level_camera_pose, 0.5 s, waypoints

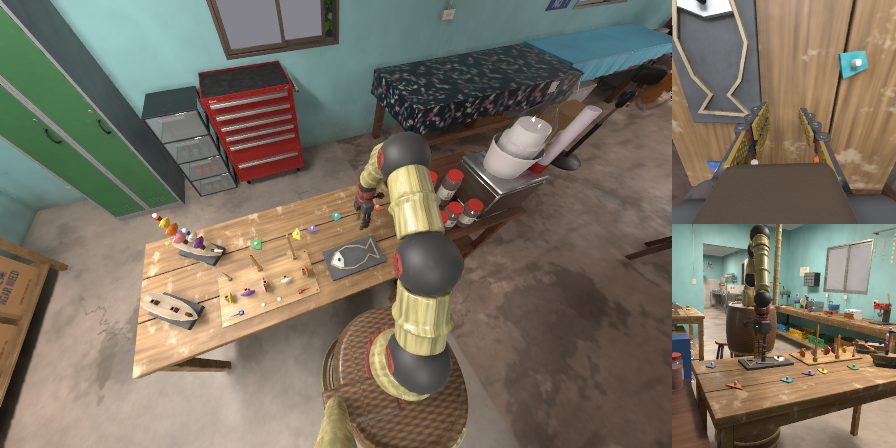R 128 933 635, 0 100 -1, -41 1 91, 48. Base. Camera 1025, 0 83 55, 100 0 0
R532733409500600499459501591048 B500500500

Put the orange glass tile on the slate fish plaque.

R552739441500600500461500592048
